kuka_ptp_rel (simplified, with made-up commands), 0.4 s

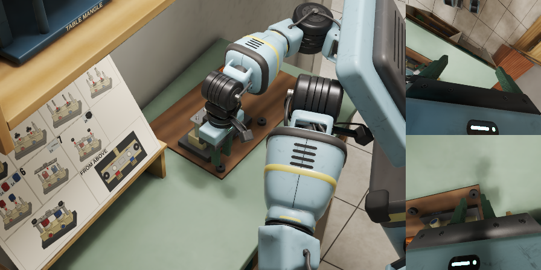R joints 130 25 -95 92 -82 89 -90, 536 -96 62, 0 0 -100, 40 92 0, 31. L joints 150 38 -68 116 131 -112 91, 331 155 301, 0 0 -100, 0 100 0, 110. Torso joints 347. Base. Camera 320 846 1110, 19 -68 -71, -97 -26 -1

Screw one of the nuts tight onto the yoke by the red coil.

R: PTP_REL {A1 -1.92, A2 0.02, A3 -0.92, A4 0.33, A5 -1.81, A6 -1.72, A7 0.27}
